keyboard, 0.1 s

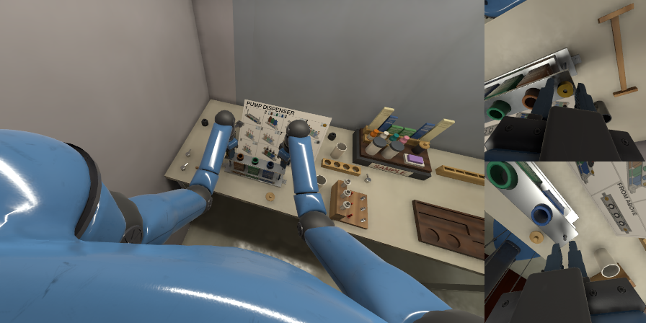R 192 714 429, 0 100 0, 75 0 66, 14. L -66 751 513, 0 100 0, -64 0 77, 37. Base. Head 18 58. Camera 1688, 0 85 52, 100 0 0

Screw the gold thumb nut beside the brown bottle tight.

L> q4 x23
